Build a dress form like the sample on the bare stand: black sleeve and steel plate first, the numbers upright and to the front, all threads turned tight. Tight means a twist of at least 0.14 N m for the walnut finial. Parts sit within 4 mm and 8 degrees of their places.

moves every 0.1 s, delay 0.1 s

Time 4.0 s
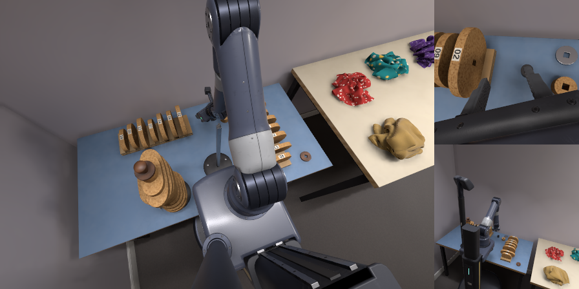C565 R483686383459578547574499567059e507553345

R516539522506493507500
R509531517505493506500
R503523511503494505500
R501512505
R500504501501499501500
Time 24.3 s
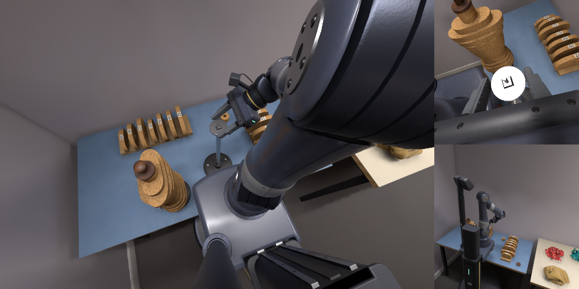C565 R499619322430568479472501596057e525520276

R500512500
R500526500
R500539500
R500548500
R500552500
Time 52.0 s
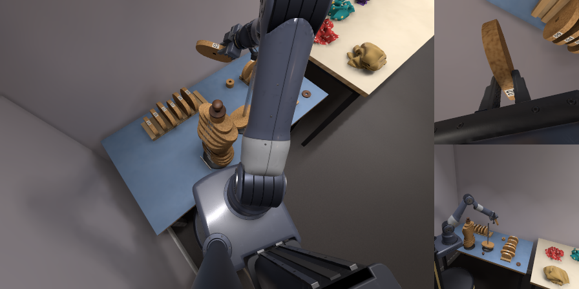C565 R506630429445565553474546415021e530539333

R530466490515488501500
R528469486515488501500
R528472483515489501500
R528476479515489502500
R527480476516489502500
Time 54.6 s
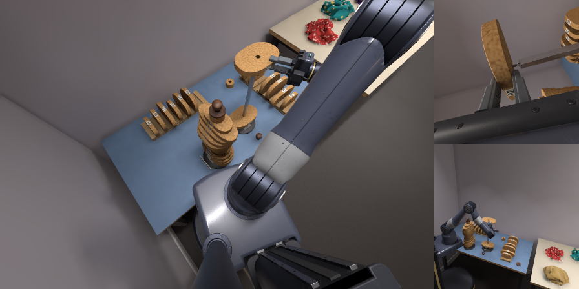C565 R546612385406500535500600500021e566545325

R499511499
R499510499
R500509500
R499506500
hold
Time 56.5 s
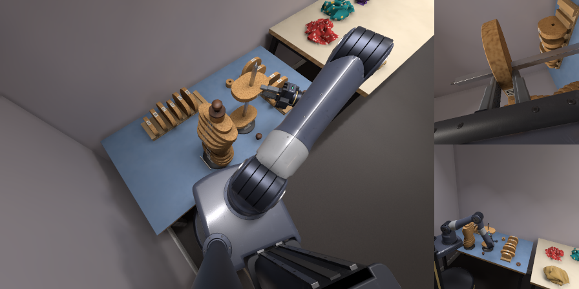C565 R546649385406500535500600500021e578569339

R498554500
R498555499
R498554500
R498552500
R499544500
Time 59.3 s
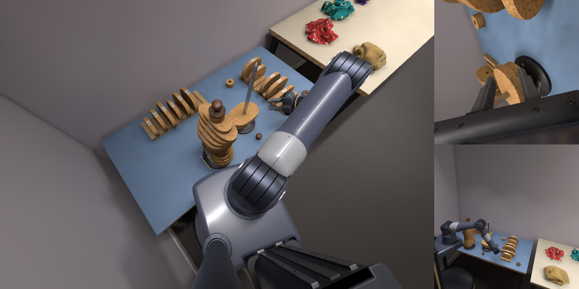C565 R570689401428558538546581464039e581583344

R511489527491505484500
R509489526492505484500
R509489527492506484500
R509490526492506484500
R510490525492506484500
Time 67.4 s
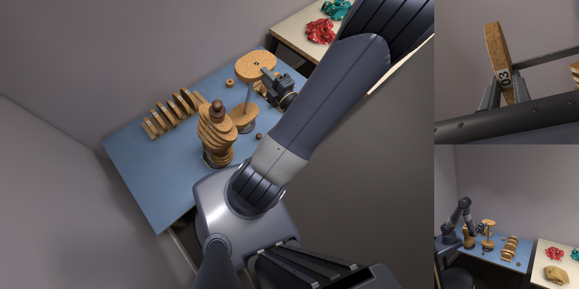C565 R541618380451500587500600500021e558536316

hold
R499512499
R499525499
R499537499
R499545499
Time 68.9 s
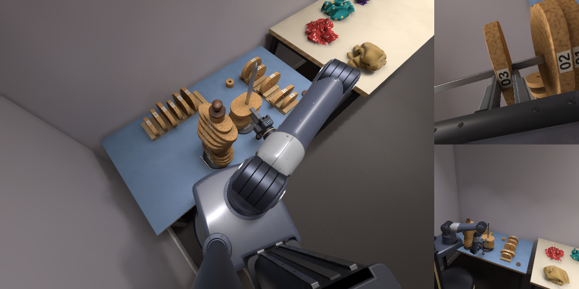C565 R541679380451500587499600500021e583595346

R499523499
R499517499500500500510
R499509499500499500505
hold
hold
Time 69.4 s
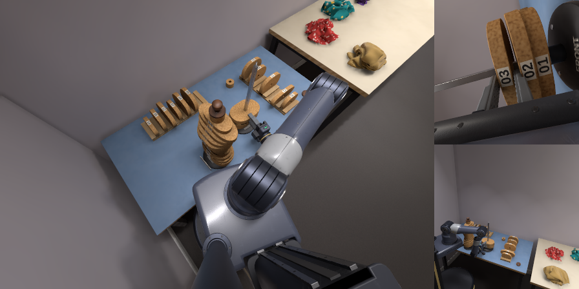C565 R540689380450500587499600500026e584608347

hold
hold
R506500490
R511499480500500499513
R512498476499498497500
R507496480498494495500
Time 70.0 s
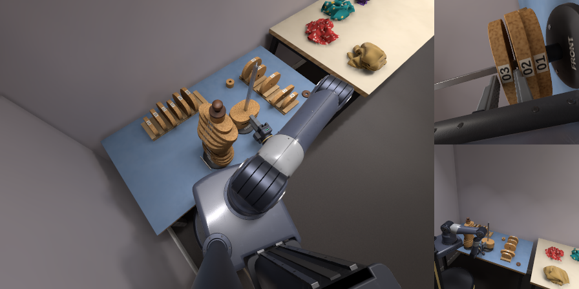C565 R543689376450500587500600500026e589608343

R500491486497490491500
R495485489496487489500
R489478493495485488500
R485474496495485488500
R481472498496486488500
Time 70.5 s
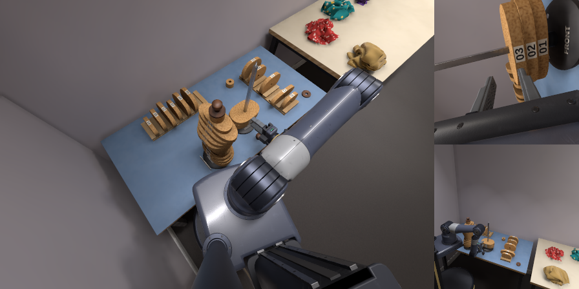C565 R542682369436515575517598495039e592591336

R479470500497486488500
R477467501497485487500
R475466502496485487500
R473466503497486487500
R471467504497486487500
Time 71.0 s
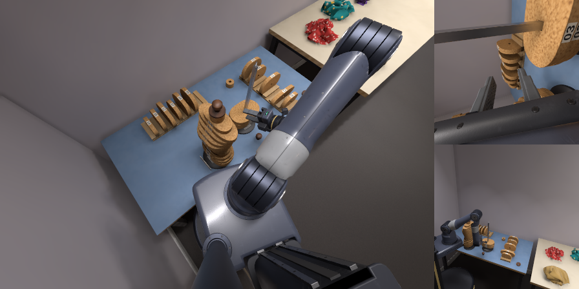C565 R531666369424536554541591496039e573560336

R468468504497486487500
R465469505498486487500
R463473506498487487500
R462476508499487487500
R460480511500487486500
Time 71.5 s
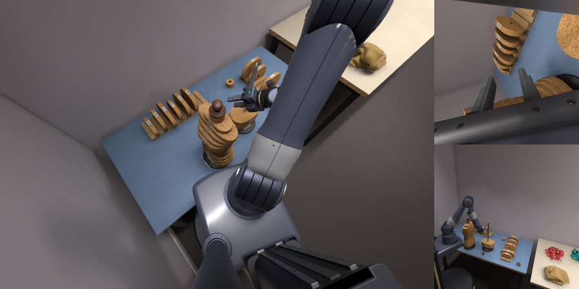C565 R513650372425558532562578505039e545536325

R460485516500487486500
R461492523500488486500
R463499529501488486500
R463508532502488486500
R463515532504489486500
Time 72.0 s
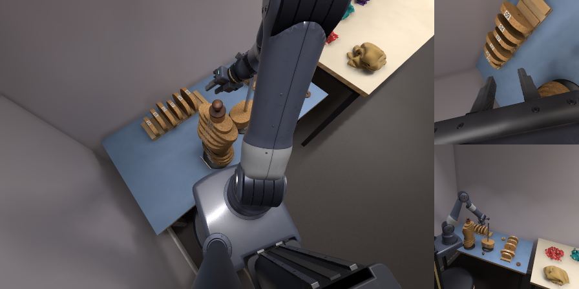C565 R492643383438577515578559521039e527532322

R463523530505490486500
R464529526506490486500
R465535520507491487500
R466539516507491487500
R469541512508491488500
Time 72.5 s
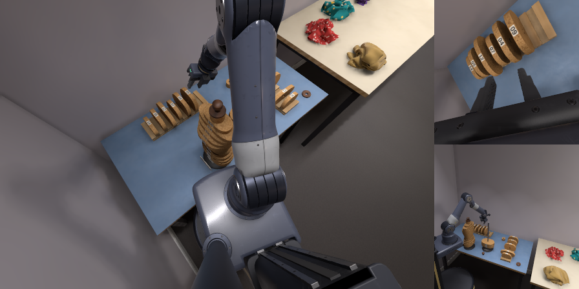C565 R472657398458590512584534542039e511542335

R471543510509491489500
R474544508510492489500
R479541507510492490500
R486532506508493492500
R493522504506495495500
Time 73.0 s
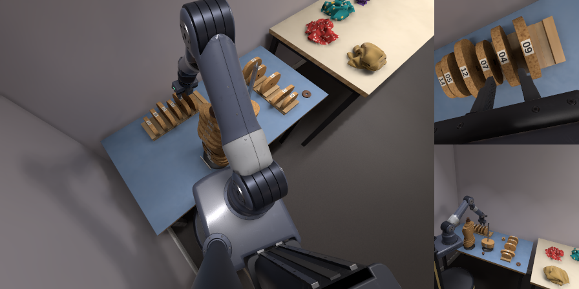C565 R457680404475594522580507559039e494558344

R498511502504497498500
hold
R502500499
hold
hold
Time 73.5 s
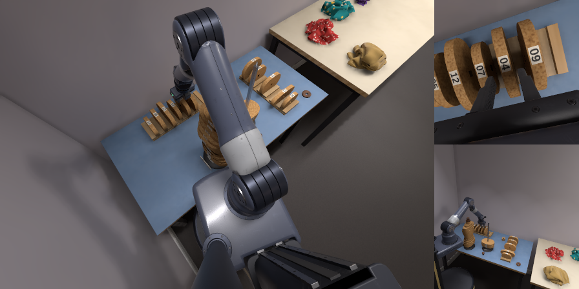C565 R455686406479594526577500563039e490563345

hold
hold
R502499499
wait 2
R501499500
hold
R500505501
R497514503
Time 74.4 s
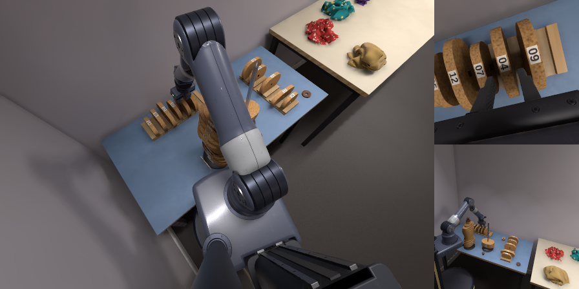C565 R455687406479594526578500563039e490563346

R496519505
R496517505
R498511503
hold
hold
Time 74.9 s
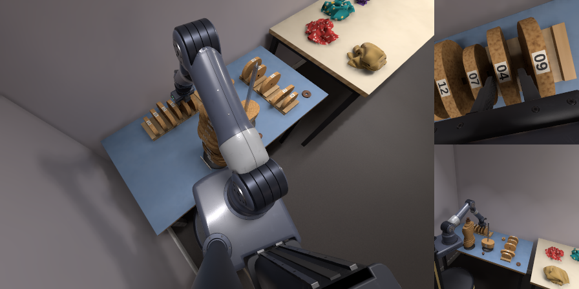C565 R453695408479594526578500563039e488570349

hold
R501499499500500500461
hold
hold
hold
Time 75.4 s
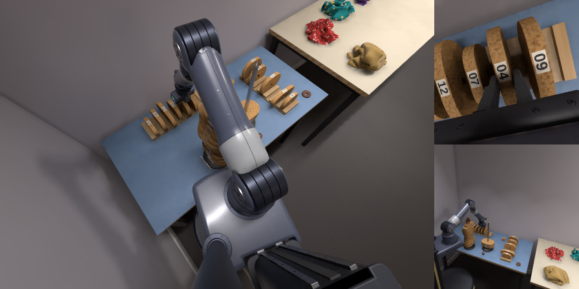C565 R453695408479594526578500563022e488570349

hold
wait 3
R500488500
R500476499502500500500
R498467498507498501500
R495464498513496502500
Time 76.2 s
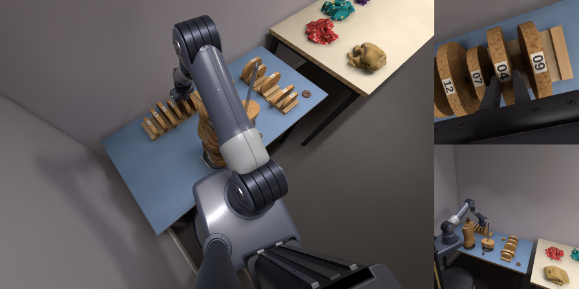C565 R453690408479594527578499563021e489567347

R494459497516495503500
R495456496517494504500
R498455497517493503500
R503457499518493502500
R507458503518494501500
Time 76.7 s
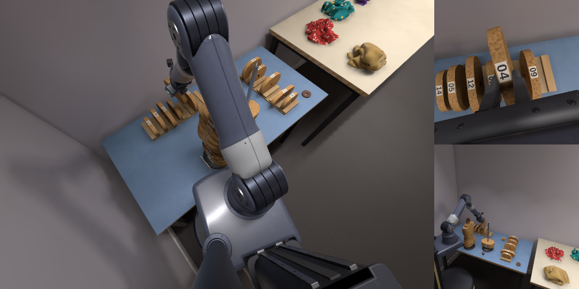C565 R450668407470582549571484568021e492551336

R512462506518494500500
R515464508518494499500
R518465509518494498500
R520464511518495497500
R522464512518495497500
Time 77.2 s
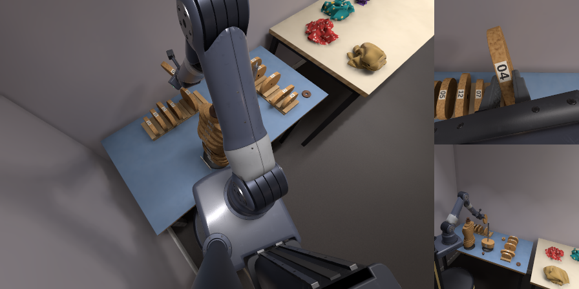C565 R456648410464562570562460567021e499541328

R524463513518493496500
R527462513518492496500
R530463513517492496500
R532463512516491495500
R534463511515490495500
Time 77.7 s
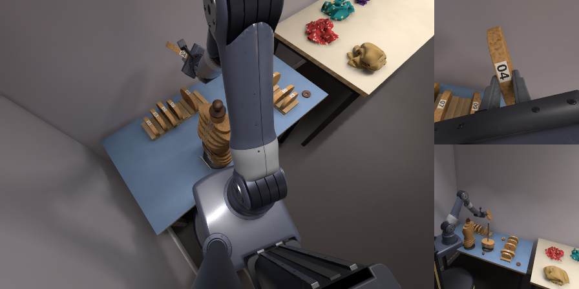C565 R470628417457539581550435558021e510535324

R537462510515489495500
R538462508514489495500
R541463505514488494500
R544466500514488494500
R545470494513489494500
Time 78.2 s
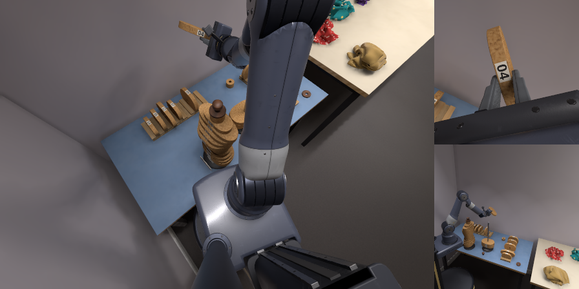C565 R489608422443523579531417546021e524531320

R546476485512489495500
R546483478511490496500
R546488473510491496500
R545492469510492496500
R542498467510492497500
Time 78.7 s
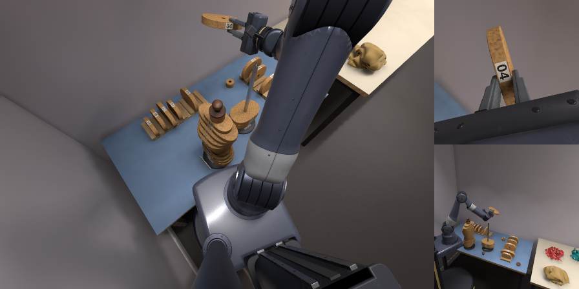C565 R514597413430513570515406531021e537529314

R542502465510492497500
R540507464510492497500
R539512463511492497500
R533519466511492498500
R527524470511491498500
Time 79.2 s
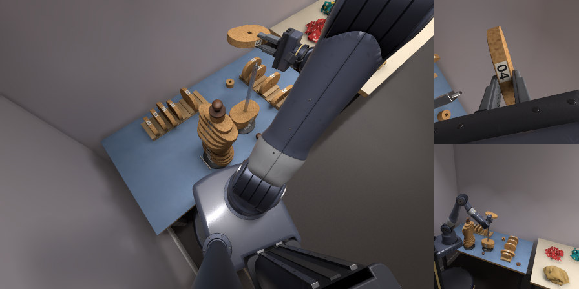C565 R537599394421505561505401515021e551531313

R516525480510492498500
R507522489508494498500
R501513496
R499504499502499499500
hold
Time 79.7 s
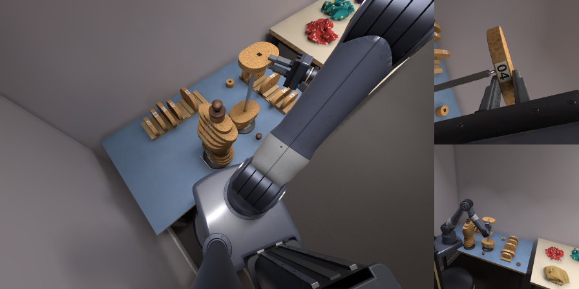C565 R545610384414500552501400501021e563539319

R499500500
hold
hold
R499500500
hold
R499500500
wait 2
R499507499500500501500
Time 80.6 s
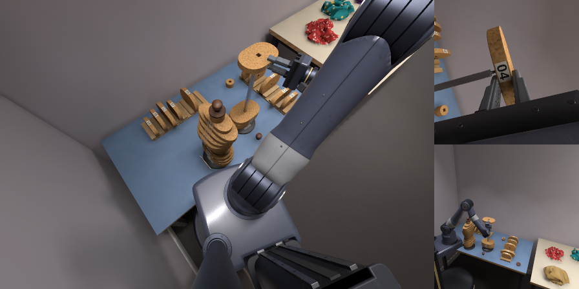C565 R544610384414500551500400500021e563540319

R500515499
R500515499
R500512499
R499510499
R500509500
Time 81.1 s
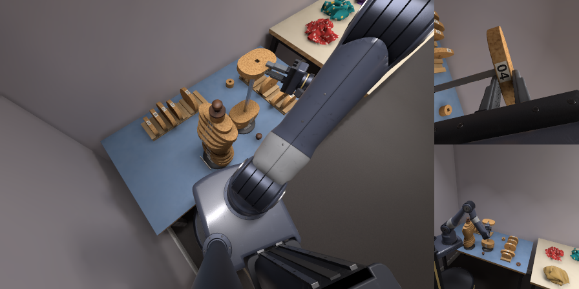C565 R544617384414499551501400500021e566543322

R500505500
hold
hold
R500513499
R500527500
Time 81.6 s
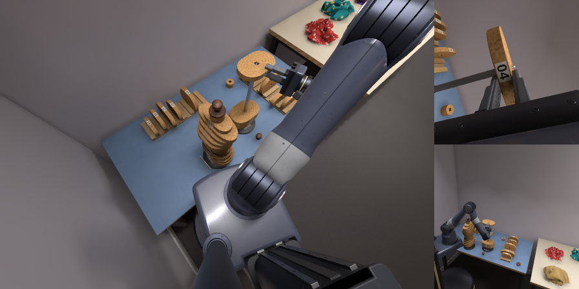C565 R544619384414499551501400500021e567545324

R500540500
R500548500
R500554500
R500554500
R500555500
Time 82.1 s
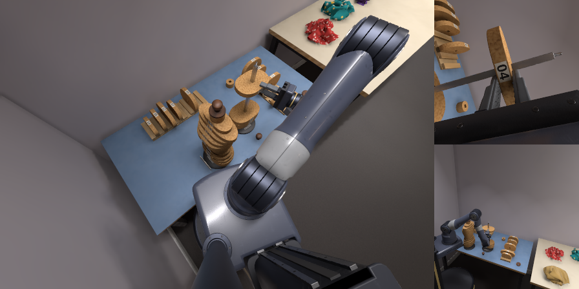C565 R544644384414499551501400500021e576561334

R500554499
R500554499
R500552500
R499545500
R500535500
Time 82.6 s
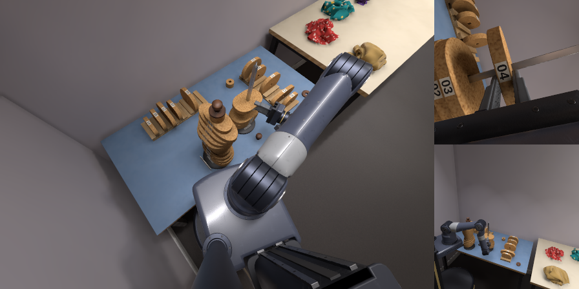C565 R544673384414499551501400500021e584588343

R500527499
R500519500499500500510
R500509500499500500505
hold
R499500499
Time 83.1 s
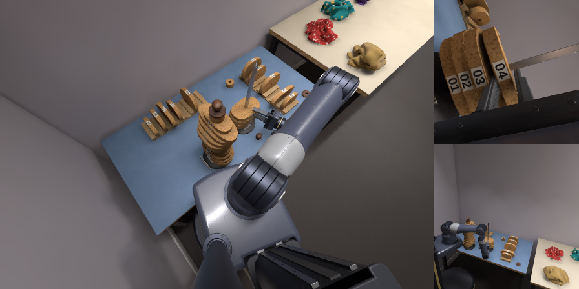C565 R544684384414499551501400500026e586600345

hold
hold
R509500493
R519499488500501500513
R523496488497502499500
R522491495492503498500
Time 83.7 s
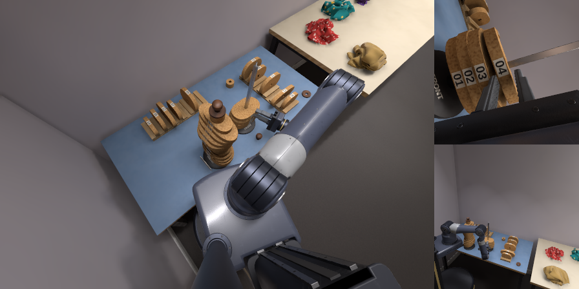C565 R549683381415499552501400500033e589600342

R516481508488506497500
R508468522486507497500
R498464532486507497500
R491465538487507497500
R485467541488506498500
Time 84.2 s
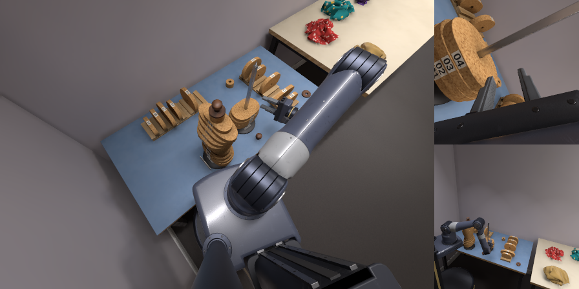C565 R554669391421516559498403524039e585581339

R482469540490506498500
R479470541491506498500
R478471541491506499500
R477472541491506499500
R475472541492507498500
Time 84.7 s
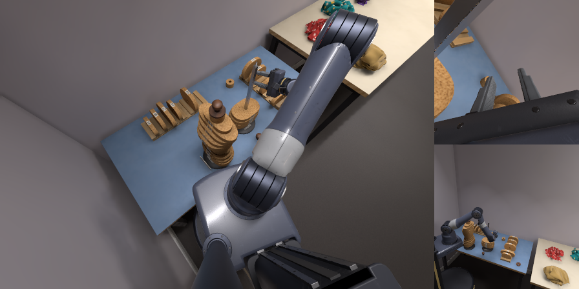C565 R544654413429530563499409542039e566562342

R473473540492507498500
R472474538492507499500
R470475538493508499500
R467476537493509499500
R464479533492510498500
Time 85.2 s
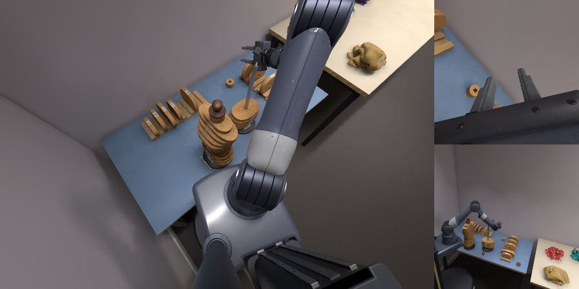C565 R529640435438542567503417555039e549552343

R460481530492511498500
R456487522493513499500
R453493513494514499500
R450501501494515498500
R450508491493516498500
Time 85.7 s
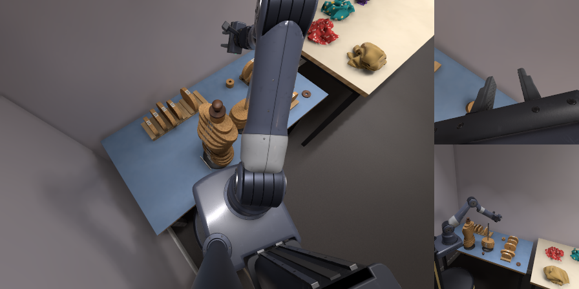C565 R505633448455552573515424564039e530547342

R452513483493515498500
R454515478493514498500
R458518475493514498500
R460520472493513498500
R463522469494512498500
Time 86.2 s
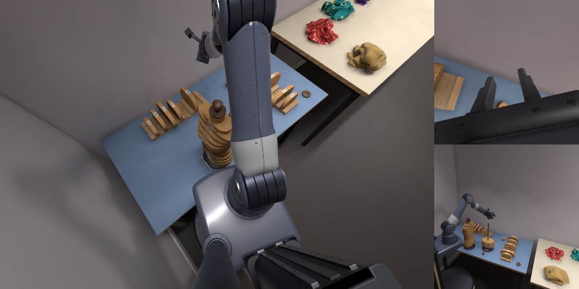C565 R480641438478564574531433567039e511544337

R464523467494512499500
R465524467495511500500
R465526465494511500500
R465527464493510501500
R467526464492510502500
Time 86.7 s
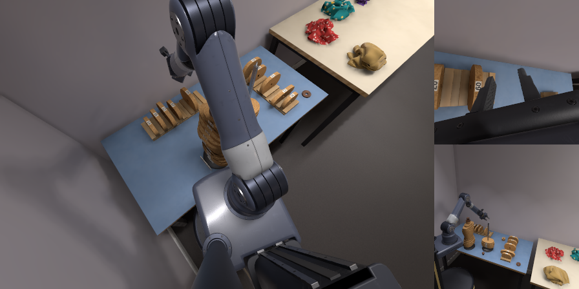C565 R460655421494572569544440566039e494547333

R467526464491510502500
R466527464490509503500
R465529463487509505500
R466527465485509506500
R467526468485508506500
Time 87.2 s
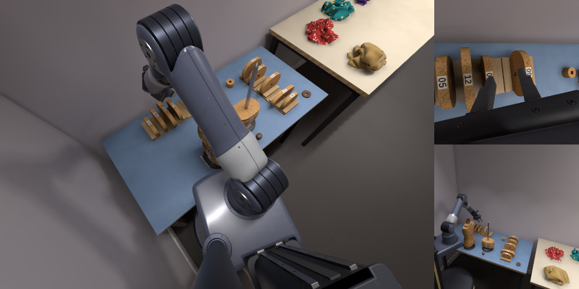C565 R441670401501584554560456567039e478554330

R469526469484507506500
R473525473483507507500
R476523477483507508500
R482521482484507508500
R487519487486506507500
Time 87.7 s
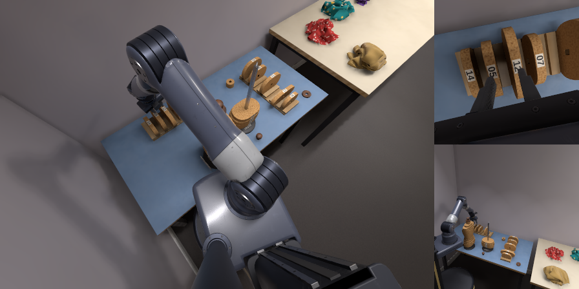C565 R426684387496596527573484566039e470564330

R493513493489504505500
R496508496493503504500
R498503498496502503500
R500501499
hold
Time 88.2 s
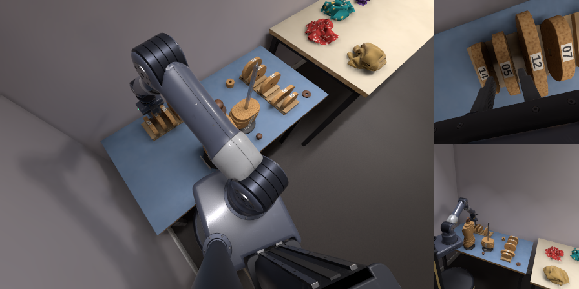C565 R422689384490599513578500563039e469570334

hold
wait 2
R502498500
R504498499
hold
hold
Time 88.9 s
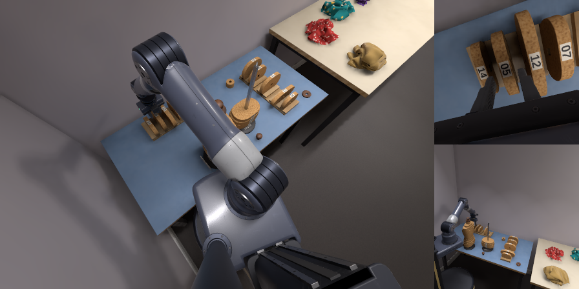C565 R423689384490599513578500563039e469569334

R501499500
hold
R501503500
R500512501
R499518503
R499518503
R500514501
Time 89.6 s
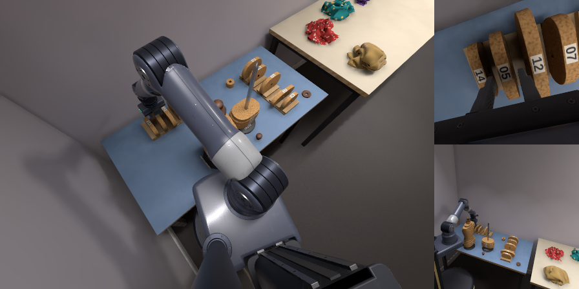C565 R422694385490599513578500563039e468573336

R500506500501500501500
hold
hold
R501499500500500500461
hold
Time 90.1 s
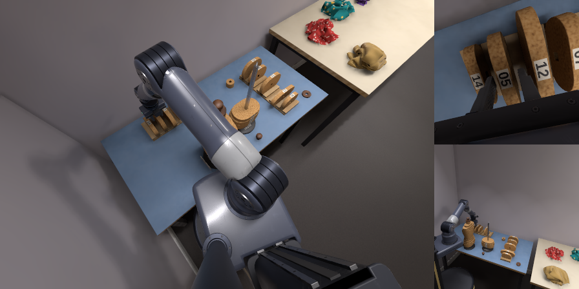C565 R422698385489598514578500563039e467576337

hold
hold
hold
hold
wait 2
R501487499
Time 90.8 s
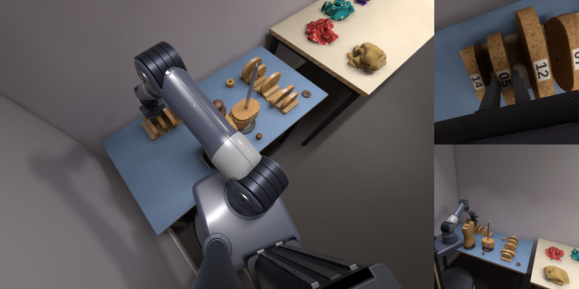C565 R422698385489598514578500563021e467576337

R501475498501499500500
R500464496505497500500
R499459492509494500500
R502453490512492500500
R508450489513491500500
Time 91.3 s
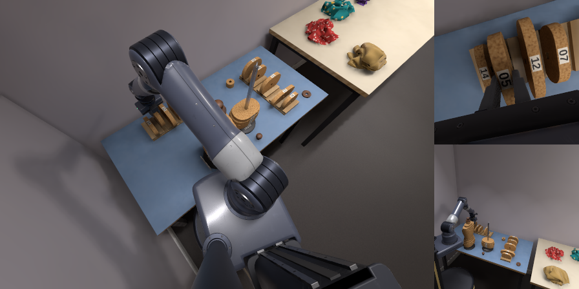C565 R421685384488597520575495566021e469565331

R517450494513491499500
R525452499513491498500
R532456504512490498500
R536459507512490498500
R539460509512490499500
